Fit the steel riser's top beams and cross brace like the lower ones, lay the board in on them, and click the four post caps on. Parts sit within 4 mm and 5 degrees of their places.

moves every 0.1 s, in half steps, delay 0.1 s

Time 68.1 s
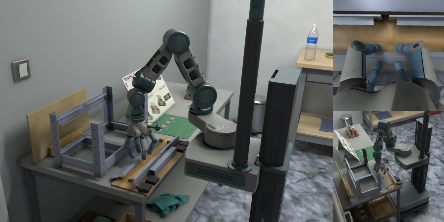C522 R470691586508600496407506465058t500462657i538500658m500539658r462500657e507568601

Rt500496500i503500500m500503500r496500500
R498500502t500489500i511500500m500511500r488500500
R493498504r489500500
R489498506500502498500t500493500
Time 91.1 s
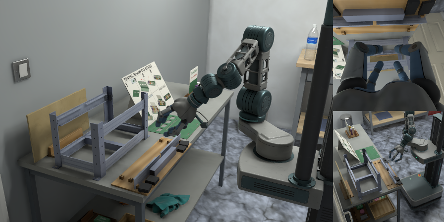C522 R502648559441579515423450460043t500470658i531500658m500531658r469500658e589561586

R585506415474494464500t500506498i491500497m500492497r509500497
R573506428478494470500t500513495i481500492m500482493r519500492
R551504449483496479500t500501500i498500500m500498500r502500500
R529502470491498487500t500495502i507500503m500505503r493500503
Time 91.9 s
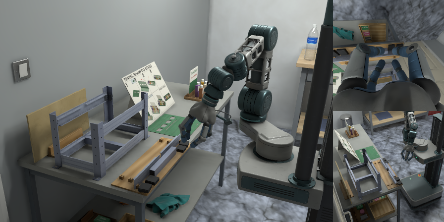C522 R521650540463593496414464465035t500473657i527500657m500527657r473500657e592561588

B503500500
B512500500
R498500500 B525500500
B539500500
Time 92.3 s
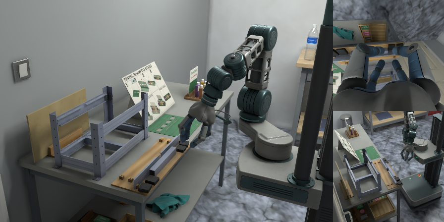C522 R519650542463593496414464465036t500472657i528500658m500527657r472500657e587561591

B549500500
B556500500
B560500500
B560500500
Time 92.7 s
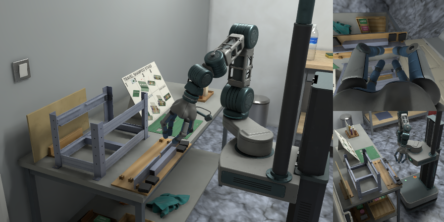C522 R495650552463593496414464465036t500472657i528500658m500527657r472500657e565561601

B556500500
B549500500
B539500500
B526500500
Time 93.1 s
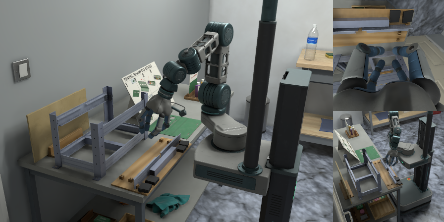C522 R477650561463593496413464465036t500472657i528500658m500527657r472500658e546561610

B512500500
hold
hold
hold
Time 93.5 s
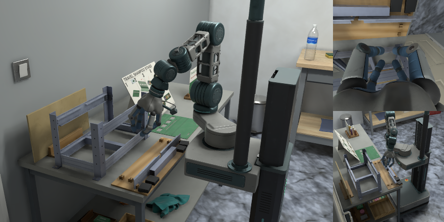C522 R473650563463593496413464465036t500472657i528500658m500527657r472500658e543561611

hold
R502512487501500494500
R502526471501500484500
R501548447502502471500
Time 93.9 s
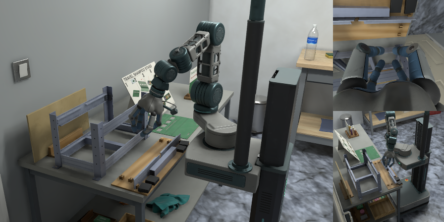C522 R473652561466594497412467465036t500472657i528500658m500527657r472500658e540561608

R504568428504502460500
R505584425506500458500
R503586436503500463500
R504570460500502478500
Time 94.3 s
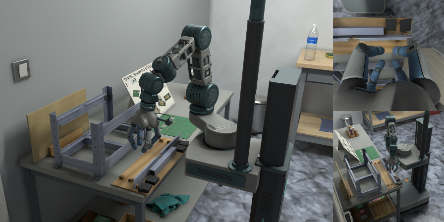C522 R474667547493600500406493465036t500472657i528500658m500527657r472500658e519565589

R503546485
R502522498500500498500
R500508500
hold
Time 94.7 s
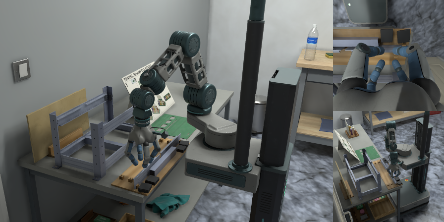C522 R475676543500600500406500466036t500472657i528500658m500527657r472500658e514568585

hold
R500500502
hold
hold
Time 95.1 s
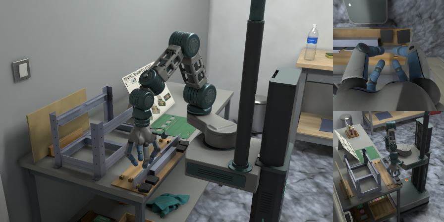C522 R475676543500600500406500466036t500472657i528500658m500527657r472500658e514568585

hold
R498512500
R496524503
R496538503
R498544500
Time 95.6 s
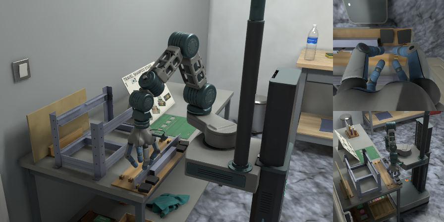C522 R474680544500600500406500466036t500472657i528500658m500527657r472500658e512569583

R500538500
R500528500
R500516500
R500508500
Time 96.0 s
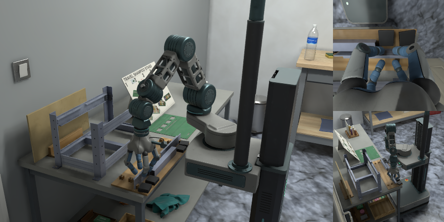C522 R474687544500600500406500466036t500472657i528500658m500527657r472500658e509571581

hold
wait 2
Rt500504500i495500500m500495500r505500500
hold
Rt500504500i495500500m500495500r505500500
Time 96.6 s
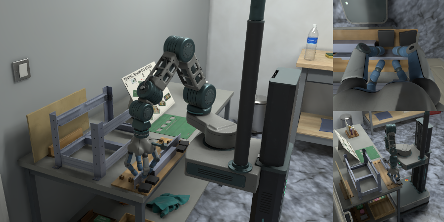C522 R474688544500600500406500466032t500474657i526500658m500525657r474500658e509571580

Rt500504500i495500500m500495500r505500500
Rt500504500i495500500m500495500r505500500
Rt500499500i499500499m500499499r501500499
Rt500503499i493500497m500494497r507500497
Rt500507497i488500494m500488494r512500494
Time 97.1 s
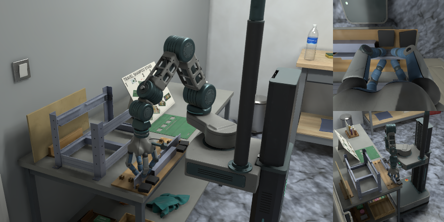C522 R474688544500600500406500466025t500477657i522500658m500521657r478500658e509571581

Rt500510495i484500492m500485492r515500492
Rm500486493r514500493
Rt500508496
hold
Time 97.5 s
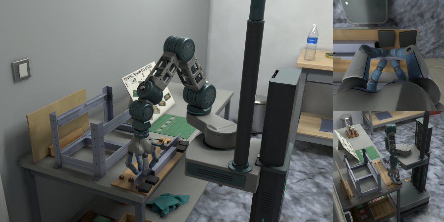C522 R474688544500600500406500466021t500479656i521500657m500519656r481500656e509571580

R500488500
R500470500
R500456500
R500454502
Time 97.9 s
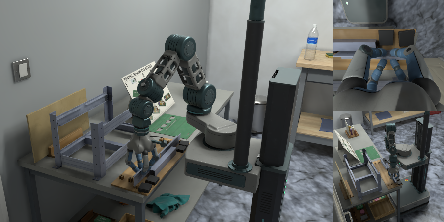C522 R474682544500600500406500466021t500479656i521500657m500519656r481500656e512569583

R500464500
R500480500
hold
hold
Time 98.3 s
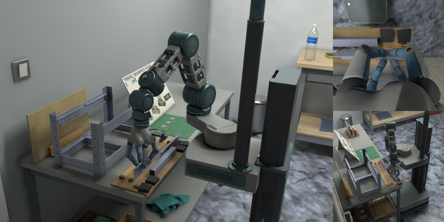C522 R474677544500600500406500466021t500479656i521500657m500519656r481500656e513568585

hold
R500482500497500505500
R500460500494502511500
R500426500492508520500
R498398500489516527500
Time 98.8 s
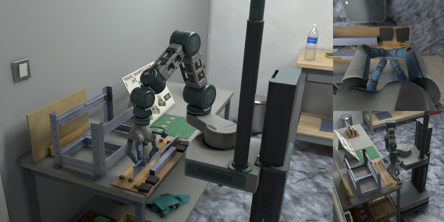C522 R474672544494600497406494467021t500479656i521500657m500519656r481500656e520565590

R494378499487530525500m501488494r512499494
R488374502484546520500e560488555
R482372500480560512500
R476372501477568509500
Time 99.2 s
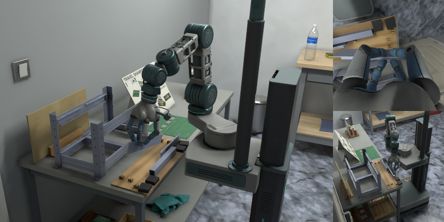C522 R471646544476597491403475495021t500479656i521500657m500519656r481500657e533561602

R456380505476572503500
R437394513477572499500
R413418524480568492500
R394442532485560487500
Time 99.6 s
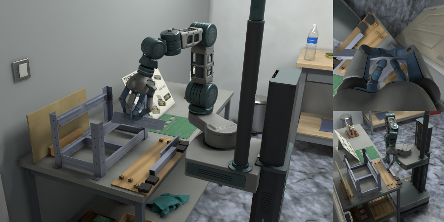C522 R461622546469594489415478547021t500479656i521500657m500519656r481500656e531561602

R379470539491550484500i485499492m501488494r512499494
R374490542496540480500i485499492m501488494r512499494
R374502544498536480500i485499492m501488494r512499494
R374508544500532480500i485499493m501488494r512499494
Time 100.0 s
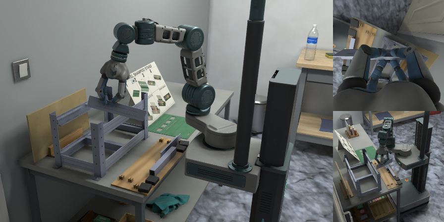C522 R436616554479598492434492575021t500479656i520500657m500519656r480500657e509566592

R380510543502530481500i485499493m501488494r512499494
R386510542503528483500i485499493m501488494r512499494
R400512533503526487500i485499493m501488494r512499494
R412516530504522489500i485499493m501488495r512499495
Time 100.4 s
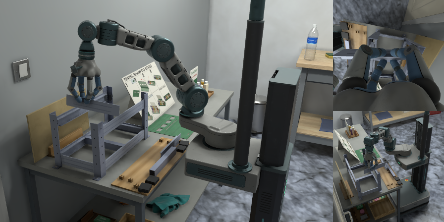C522 R412618563493600496452500588021t500479656i521500657m500519656r481500657e481576583

R422516528504520489500i485499493m502488495r512499495e388570462
R442536518503514493500i485499492m502488494r512499494e428554478
R468560504504506497500i485499493m502488494r512499494e481518496
R492558500i485499493m502488494r512499494
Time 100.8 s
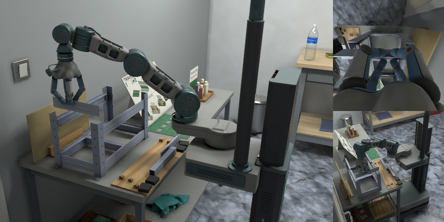C522 R398625568500600499463501593021t500479656i520500657m500520657r480500657e466586578

R498544498500500502500i485499493m502488494r512498494
R497528496i485498493m502488494r512498494
R500510498i485498493m502488494r512498494
Ri485498493m502488494r512498494
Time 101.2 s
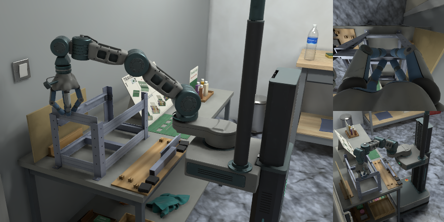C522 R398634568500600499464501593021t500479656i520500657m500520656r480500657e467585579

R500498500i485498493m502488494r512498494
Ri485498493m502488495r512498494
Ri485498493m502488495r512498494
Ri485498493m502488494r512498494
R500508498500502498500i485498493m502488494r512498494
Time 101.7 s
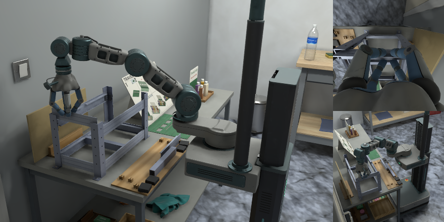C522 R398634568500600499463500593022t500479656i521500657m500520657r480500657e467585579

R499518496i485498493m502488494r512498494
R499528494499500496500i485498493m502488494r512498494
R499530496i485498493m502488494r512498494
R500532498i485498493m502488494r512498494
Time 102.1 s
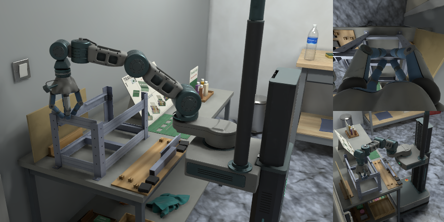C522 R397639567501600499464502593021t500479656i521500657m500519657r480500657e466588578

R500534498t500509496i485498493m502488495r512498495
R500530500i485498493m502488495r512498495
R500524500i485498493m502488495r512498495
R500514500i485498493m502488494r512498494
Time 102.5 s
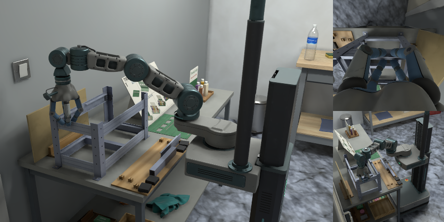C522 R397645566502600499464502593022t500479656i520500657m500520657r480500657e466592579

R500506500i485498493m502488494r512498494
R500502500i485498493m502488494r512498494
Ri485498493m502488494r512498494
Ri485498493m502488494r512498494
Ri485498493m502488494r512498494
Ri485498493m502488494r512498494
Ri485498493m502488494r512498494
R500504500t500507496i488498494m502490495r510498495
Rt500503499i495499498m501496498r504499498
Rt500499500i501500500m500501500r499500500
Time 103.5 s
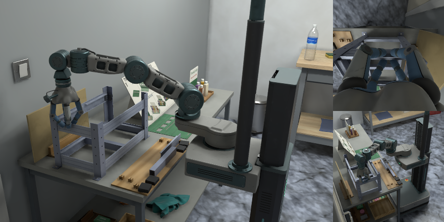C522 R397646566501600499464502593022t500479656i520500657m500520657r480500657e466593579

Rt500497500i503500500m500503500r497500500
Rt500495500i505500500m500504500r496500500
Rt500489501i511500500m500511500r488500500
R500500500500502500500t500489501i511500500m500512500r488500500
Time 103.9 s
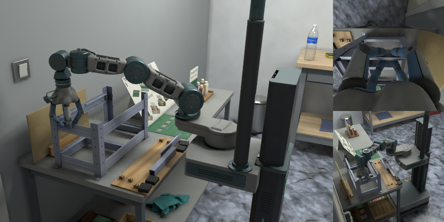C522 R397647566502600499464502593034t500473657i526500657m500525657r475500657e466593579

Rt500494501i507500500m500508500r493500500
R500498500t500499500i502500500m500503500
R500486500t500501500
R502468502t500503500i498500500m500497500r503500500
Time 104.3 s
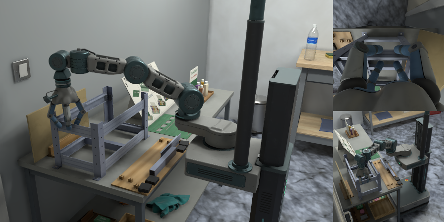C522 R397646566502600499465502594047t500467657i533500657m500533657r467500657e466592579

R515440503500494502500t500504500i496500500m500496500r505500500
R530420508500490502500t500504500m500496500
R554434515499482504500t500501500i499500500m500499500r501500500
R574470522499476506500t500504499i494500498m500494498r506500498
